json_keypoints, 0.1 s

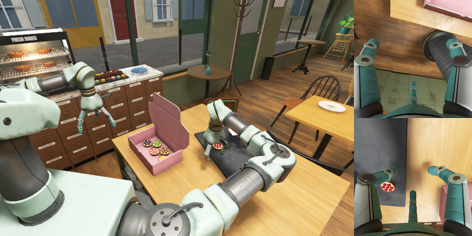R 542 -318 83, 4 -1 -100, -10 100 -1, 74, tips 0 -45 146, 39 22 146, -39 23 147. L 515 229 209, 0 0 -100, 0 -100 0, 142, tips 0 82 147, 71 -41 147, -71 -41 147. Base. Camera -113 -267 687, 83 15 -54, 17 -98 0
{"right": {"points": [536.4, -317.6, 202.7, 546.3, -364.9, 83.3, 537.1, -271.8, 82.3], "thumb": [0.0, -44.6, 146.4], "index": [38.6, 22.3, 146.1], "middle": [-39.1, 22.5, 146.7]}, "left": {"points": [515.1, 228.7, 329.0, 514.9, 147.7, 208.9, 514.9, 309.8, 209.0], "thumb": [0.0, 82.0, 146.6], "index": [71.1, -41.1, 146.5], "middle": [-71.1, -41.0, 146.5]}, "base": [0.0, 0.0, 0.000]}

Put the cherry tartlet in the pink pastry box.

{"right": {"points": [596.6, -336.4, 204.1, 605.4, -384.7, 84.9, 601.0, -290.7, 83.6], "thumb": [0.0, -44.1, 146.4], "index": [38.3, 22.1, 146.1], "middle": [-38.5, 22.1, 146.7]}, "left": {"points": [514.6, 228.9, 329.3, 514.5, 147.7, 209.4, 514.4, 309.8, 209.3]}}
